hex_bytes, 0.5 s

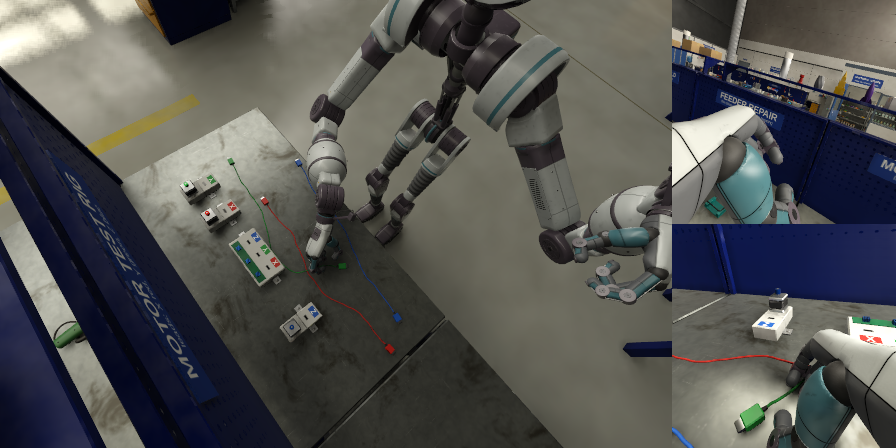R 64 1104 299, 37 84 -39, -73 0 -69, 21, tips 24 29 133, 25 87 135, 9 54 93. L 488 533 140, -81 58 -12, 6 27 96, 17, tips 24 -32 133, 26 -85 135, 9 -55 93. Base. Camera 1969, 7 92 38, 100 -8 0

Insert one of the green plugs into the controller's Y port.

7FB801678800800800D2F800800800800800800800800800800800800800800800DA8800800800800800800800800800800800800
